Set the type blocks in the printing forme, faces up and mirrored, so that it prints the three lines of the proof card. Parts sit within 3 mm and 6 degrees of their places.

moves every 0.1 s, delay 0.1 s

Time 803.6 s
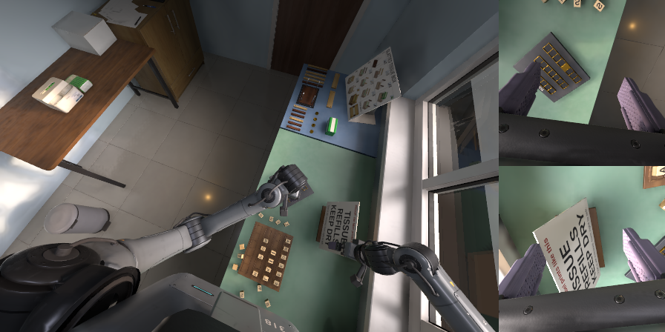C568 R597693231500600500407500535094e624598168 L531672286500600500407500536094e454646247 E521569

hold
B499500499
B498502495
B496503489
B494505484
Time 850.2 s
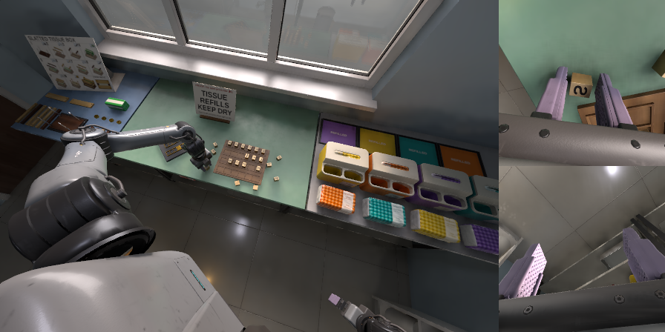C566 R584694189500600500430500571094e582598121 L439710341500600500566500575024e381605312 E545566

hold
hold
hold
L500488500
L500477500
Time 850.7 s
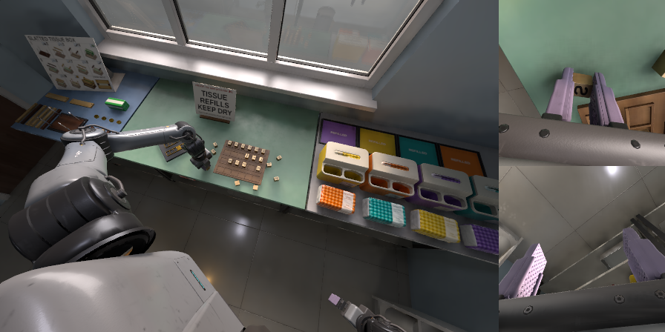C566 R584694189500600500430500571094e582598121 L439708341500600500566500575023e381604312 E545566

L499477501
L498482501500499500500
L494486505500493500500
L486490513499485500500
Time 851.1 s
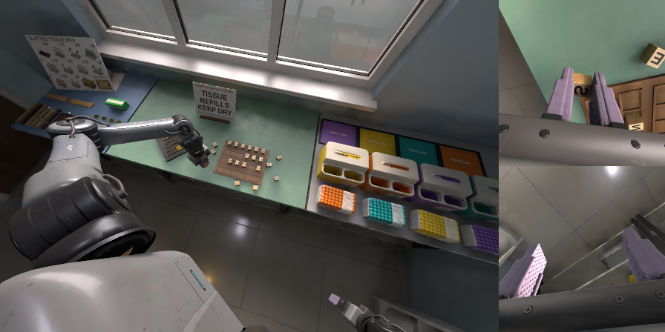C566 R584694189500600500430500571094e582598121 L438700342500600501563500578023e378597314 E545566

L474495523499475500500
L466498531500467500500e493487499
L459500537501464500500e494491498
L454500540500463500500
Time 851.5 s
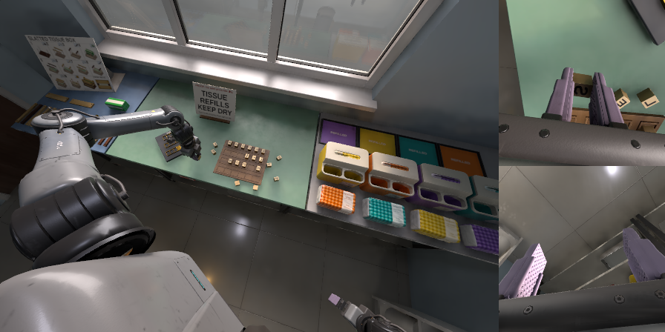C566 R584694189500600500430500571094e582598121 L424699355500600500521500598023e376591314 E545566

L452500543500465500500
L452500543501468501500
L453500543501472501500
L454500541501476500500
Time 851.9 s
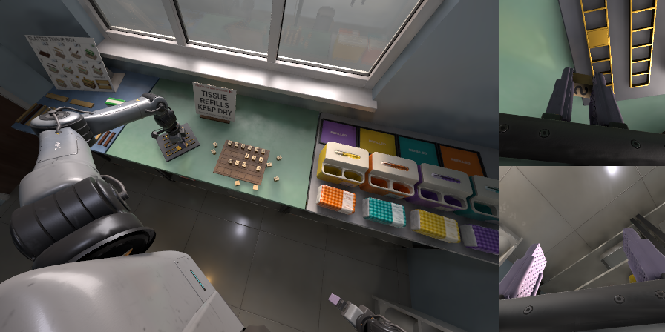C566 R584694189500600500430500571094e582598121 L402698374500600500472500596023e378593315 E545566

L461500535500483500500
L468500528500489501500
L475501524500491501500
L483501516500495501500
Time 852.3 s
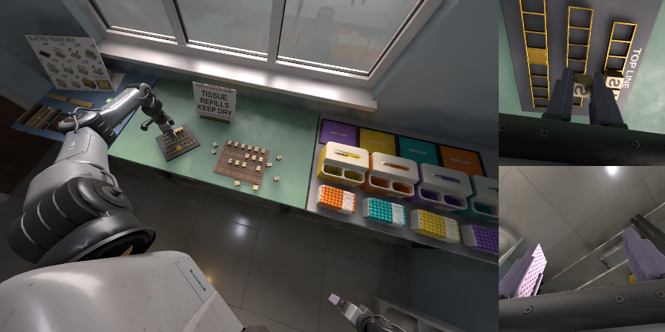C566 R584694189500600500430500571094e582598121 L387698388501600500451501587023e389599322 E545566

L490501510501498501500
L491502507501499501500
L489498514502498501500
L489497514502498501500
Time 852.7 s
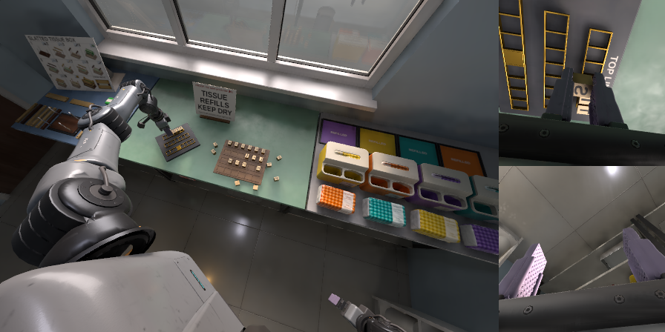C566 R584694189500600500430500571094e582598121 L382699392500600501448499585023e398599327 E545566

L497503505499499500500
Re500500500 L499509499e507501503
L499506498e498499498
L498507494e497500496
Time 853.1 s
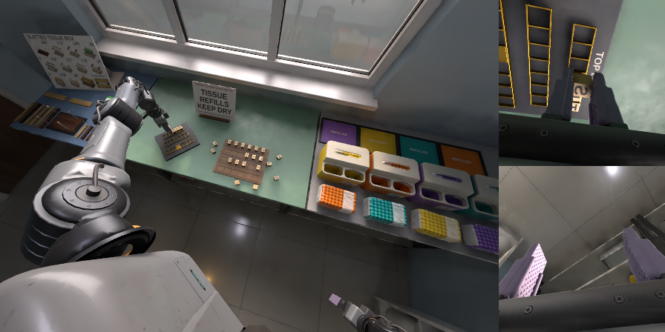C566 R584692190500600500430500571094e582596121 L381697395499600502448498585023e403596330 E545566

Le498504498
hold
L500499502500499500500
L499505502
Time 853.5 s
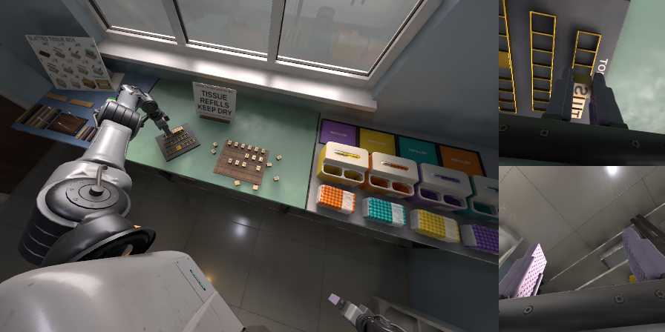C566 R584694189500600500430500571094e582598121 L381701394500600500447500585023e402599329 E545566

L500514502e501505498
L501517500e499510495
L499514500e499510495
L499509501
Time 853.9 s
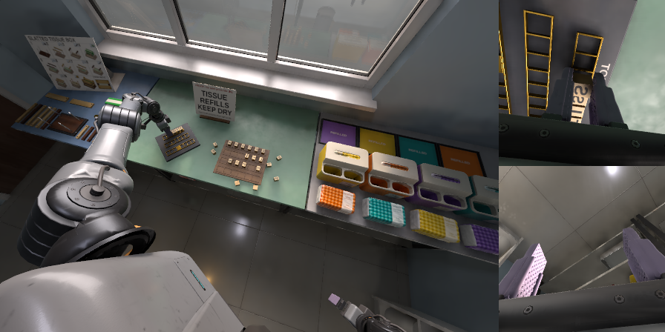C566 R584694189500600500430500571094e582598121 L381707394500600500447500585023e402602328 E545566

hold
hold
L500500501500499500513
hold
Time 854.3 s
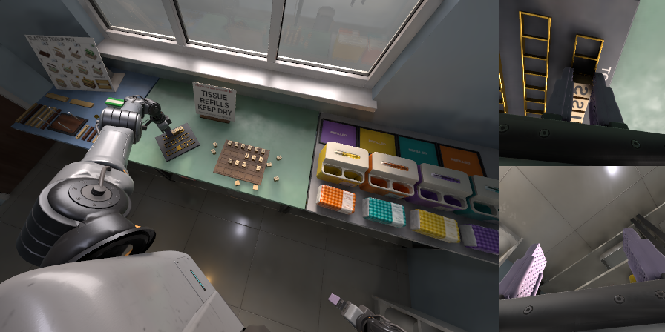C566 R584694189500600500430500571094e582598121 L381707394500600500446500584023e402602328 E545566

hold
hold
hold
L500500500
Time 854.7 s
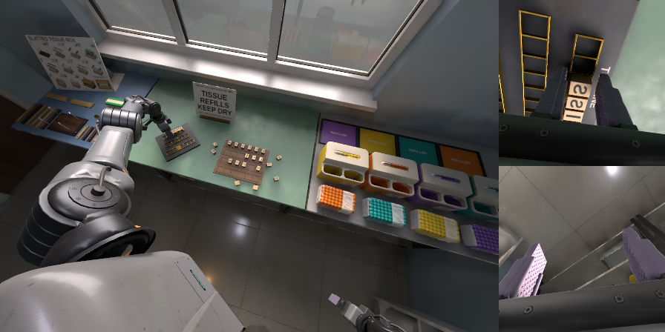C566 R584694189500600500430500571094e582598121 L381707394500600500446500584036e403602328 E545566

hold
L499491500e496501498
L499479501e488503493
L499471500e482504489
L500469499e482501490
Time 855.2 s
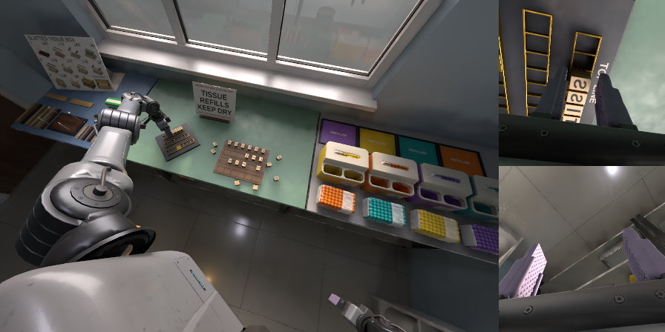C566 R584694189500600500430500571094e582598121 L381701394500600500446500584036e398603325 E545566

L501469498
L501468499
L500477500
L500490500
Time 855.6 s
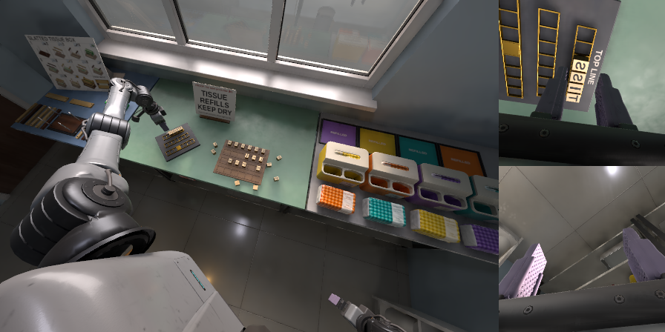C566 R584694189500600500430500571094e582598121 L381687394499600500446499584036e392602323 E545566

hold
hold
hold
L500501500500501500500
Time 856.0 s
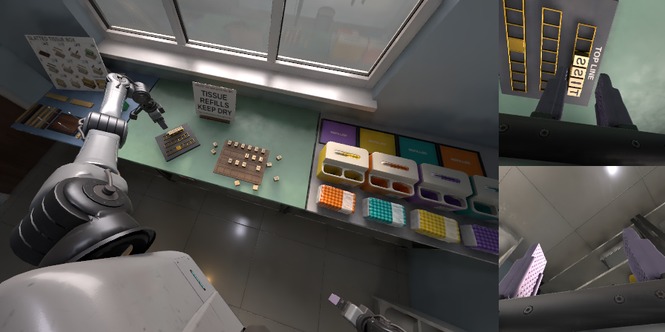C566 R584694189500600500430500571094e582598121 L381687394500600500446500584036e392602323 E545566

L502504502500504502500
L506508504501508505500
L512513508501512508500e509516496
L519516510501516512500e514521496
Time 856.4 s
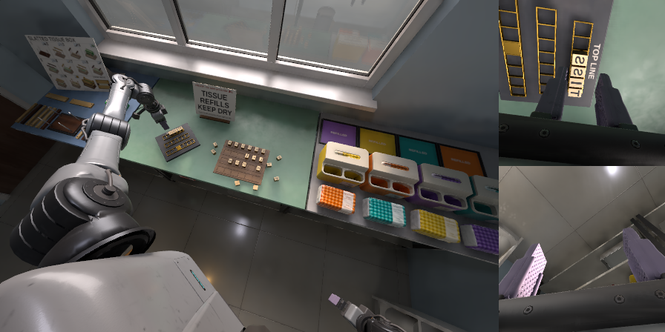C566 R584694189500600500430500571094e582598121 L383690396493600501456496590036e395605322 E545566

L529517512501520514500e518524495
L538517513500524516500e522527493
L550515510499526516500e526530491
L564510506499527516500e530532487
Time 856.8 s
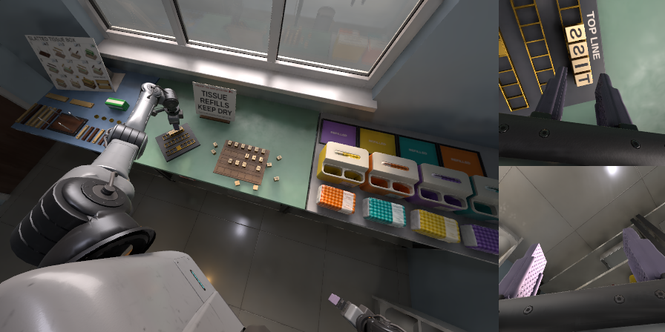C566 R584694189500600500430500571094e582598121 L404698401469595509498490599036e404617319 E545566

L578505499498527516500e534534483
L590501488498524513500e536534480
L598498476498519508500e537533476
L599496463498513502500e536530471
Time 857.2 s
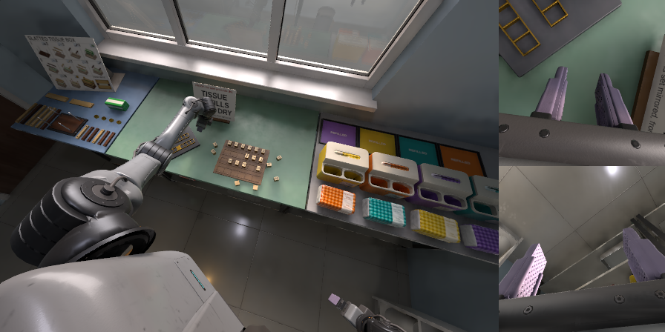C566 R584694189500600500430500571094e582598121 L438698396459589517529495595036e420631311 E545566

L596495451498508496500e534528468
L590494444497504491500e531525466
L581491441496500488500e528521465
L572488439495497486500e526517465
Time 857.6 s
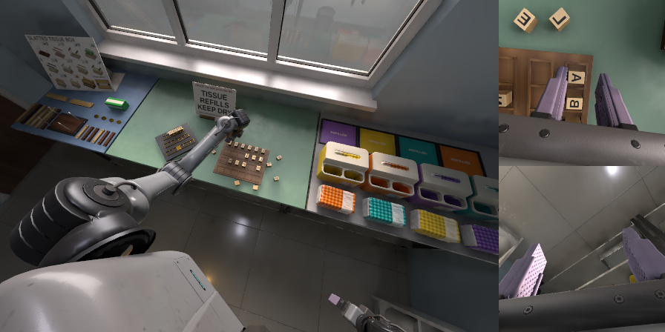C566 R584694189500600500430500571094e582598121 L478694372471594516536495593036e434642296 E545566

L562486441494497486500e523514467
L552485446494497487500e520510470
L543484452494497487500e517507474
L534485459494497489500e514505478
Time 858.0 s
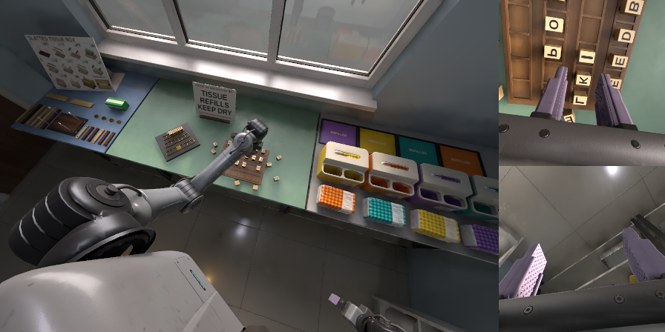C566 R584694189500600500430500571094e582598121 L503687347491599506531497595036e443647282 E545566

L524487469494498492500e512504483
L516491480496499494500e508502489
L508496490498499497500
hold
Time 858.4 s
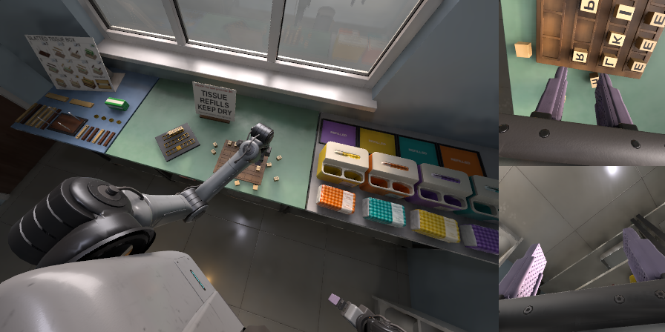C566 R584694189500600500430500571094e582598121 L510683337500600500528500596036e446648277 E545566

L500500500
hold
hold
L499507500
L498516501
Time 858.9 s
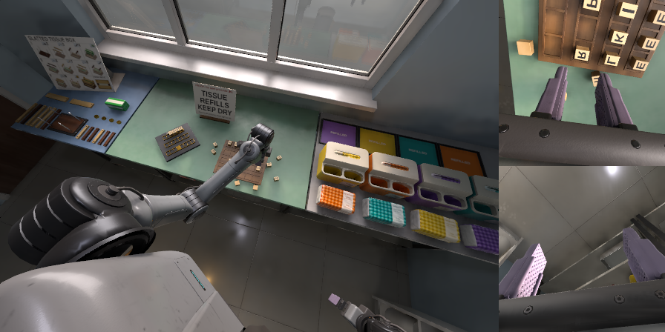C566 R584694189500600500430500571094e582598121 L510684337500600500528500596036e446648276 E545566

L498526501
L498532501
L498530500
L499524500
